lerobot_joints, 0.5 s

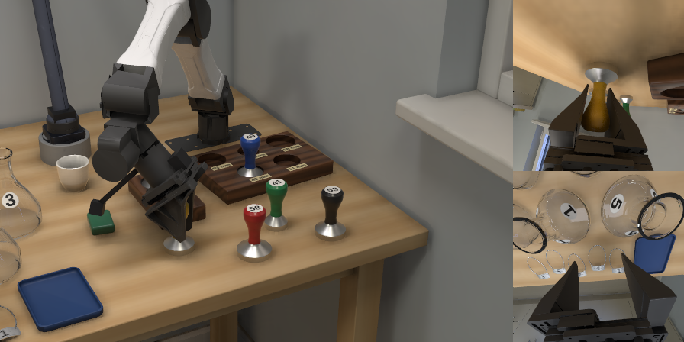R joints 1 25 74 82 91 -3, 398 -301 920, -1 -2 -100, -7 100 -2, 75. L joints 43 38 76 68 130 91, 422 66 835, 42 48 -77, -75 67 1, 33. Camera 1532 -407 1568, -78 43 -46, 48 88 1
{"right_j1.pos": 1.0, "right_j2.pos": 25.5, "right_j3.pos": 73.7, "right_j4.pos": 81.6, "right_j5.pos": 91.4, "right_j6.pos": -3.0, "right_grip.pos": 100, "left_j1.pos": 42.8, "left_j2.pos": 37.9, "left_j3.pos": 76.2, "left_j4.pos": 67.7, "left_j5.pos": 129.7, "left_j6.pos": 91.4, "left_grip.pos": 44}

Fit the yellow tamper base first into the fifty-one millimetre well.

{"right_j1.pos": 1.0, "right_j2.pos": 25.5, "right_j3.pos": 73.7, "right_j4.pos": 81.6, "right_j5.pos": 91.4, "right_j6.pos": -3.0, "right_grip.pos": 100, "left_j1.pos": 42.7, "left_j2.pos": 36.7, "left_j3.pos": 76.0, "left_j4.pos": 69.4, "left_j5.pos": 129.7, "left_j6.pos": 90.6, "left_grip.pos": 29}
